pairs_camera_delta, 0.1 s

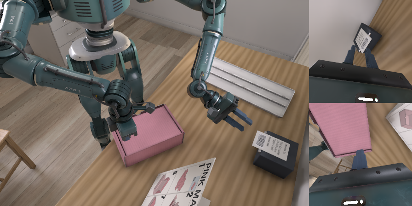R -95 112 715, -1 65 76, 43 69 -58, 0. L 316 75 755, 81 59 -1, -44 60 67, 30. Base. Camera 744, 0 -66 -75

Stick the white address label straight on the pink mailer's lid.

R: position x=+0 y=+0 z=+0 | L: position x=+13 y=+7 z=+11 rotation rx=+0.2 ry=+7.7 rz=-4.2 | base forward=+0 left=+0 turn_left=+0.0
